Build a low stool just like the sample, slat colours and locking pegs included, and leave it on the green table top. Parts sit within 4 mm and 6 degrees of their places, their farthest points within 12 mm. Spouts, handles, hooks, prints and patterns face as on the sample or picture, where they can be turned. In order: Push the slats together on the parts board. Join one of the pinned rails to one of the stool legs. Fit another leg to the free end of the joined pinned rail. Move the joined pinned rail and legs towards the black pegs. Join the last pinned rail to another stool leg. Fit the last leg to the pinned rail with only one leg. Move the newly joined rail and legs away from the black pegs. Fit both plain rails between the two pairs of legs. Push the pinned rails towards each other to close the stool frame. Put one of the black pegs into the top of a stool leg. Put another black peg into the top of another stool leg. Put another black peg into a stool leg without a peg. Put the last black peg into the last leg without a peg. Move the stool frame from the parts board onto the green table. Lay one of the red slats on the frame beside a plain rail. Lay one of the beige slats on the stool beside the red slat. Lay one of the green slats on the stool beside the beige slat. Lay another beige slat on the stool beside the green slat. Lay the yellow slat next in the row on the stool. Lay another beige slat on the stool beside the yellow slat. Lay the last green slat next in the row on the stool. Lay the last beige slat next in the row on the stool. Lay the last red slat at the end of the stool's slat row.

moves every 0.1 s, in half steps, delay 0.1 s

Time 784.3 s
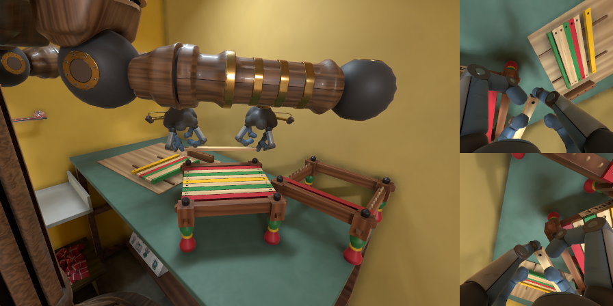C521 R538576465499598517407506463016t500499679i534500632m500534632r466500632e560506348 L461576462498597524407489536016t500501679i534500632m500466632r466500632e391495516

R577496416500524500500e492500415 L592494476500526496500t500487492
R576494414498524501500e488500417 L594494475501524497500
R575494412498524501500e485498419 L597494473500526496500
R574496411500524500500t500513492e480502419 L601494471500526496500t500488493
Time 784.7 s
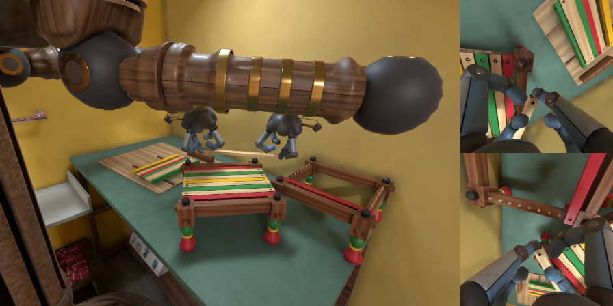C521 R557576445503599517402506481017t500498680i534500632m500534632r466500632e557505326 L481576457502597524416489552015t500500678i534500632m500466632r466500632e405495509

R575496412500524500500e479500425 L601492471500526496500
R575496412498524501500t500514491e478498432 L603494468500526496500
R574496411498526501500e477500437 L606494468500528496500
R574492411500526500500t500514491e475498438 L610490468500528496500
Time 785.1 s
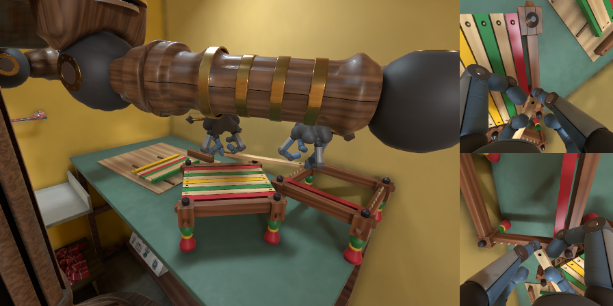C521 R575575425506599516400506501016t500499679i534500632m500534632r466500632e551504309 L503575451507597523427489568016t500501679i534500632m500466632r466500632e419496498

R572494412500526500500e478502448 L614492466500528496500e569506434
R572494412500526500500e475504452 L617494463500528496500e570504424
R572494412500526500500e479502462 L618492462500528496500e567508419
R570498413500526500500e481502465 L617496460500528496500e568514409
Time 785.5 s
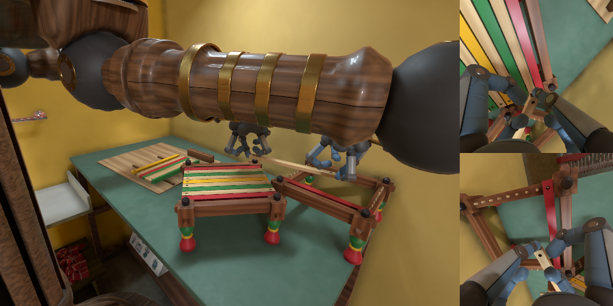C521 R593574404509599514402506521015t500500679i534500632m500534632r466500632e544504296 L528574444511597521443489581016t500501679i534500632m500466632r466500632e433498482

R568494416500526500500e484500475 L620492461501528493500e565514402
R553510431500522500500e489510481 L600508465501524493500t500487492e557524409
R534534458500514500500t500513492e493524492 L565532473500516496500e540530432
R515546482500506500500e498530501 L535544481500510496500e524530457
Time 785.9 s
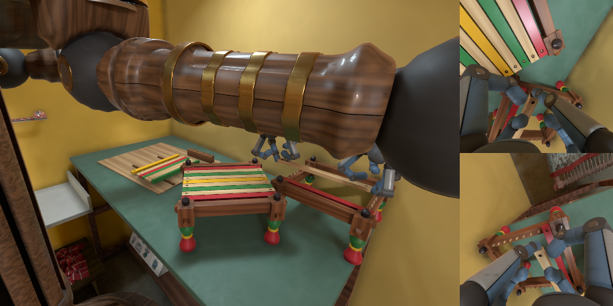C521 R607576386511599512408506538015t500500678i534500632m500534632r466500632e540506290 L551576438514597518458489590015t500500679i534500632m500466632r466500632e444502464

R502540499 L515538489
R493526508 L502526492
R493508508
hold
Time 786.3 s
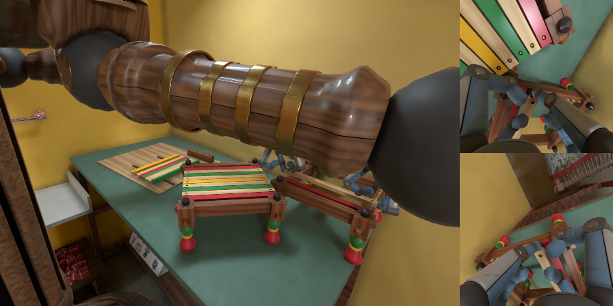C521 R609584384512599512409506540014t500501678i534500632m500534632r466500632e540509290 L554584438516597518461489591015t500500679i534500632m500466632r466500632e445505463

Rt500512493
hold
Lt500488492
hold
